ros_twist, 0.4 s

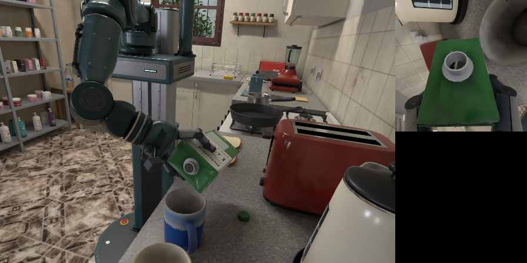R 454 376 146, -41 76 -51, 10 -51 -85, 53, tips 0 -34 122, 10 33 123, -10 34 123. Camera 865 476 376, -90 -24 -37, -28 96 6

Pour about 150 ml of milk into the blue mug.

twist: {linear: {x: 0.000, y: 0.000, z: 0.003}, angular: {x: -0.01, y: 0.06, z: -0.01}}
gripper: {position: 0.038}
thumb: {thumb_x: 0.000, thumb_y: 0.000, thumb_z: 0.000}
index: {index_x: 0.000, index_y: 0.000, index_z: 0.000}
middle: {middle_x: 0.000, middle_y: 0.000, middle_z: 0.000}
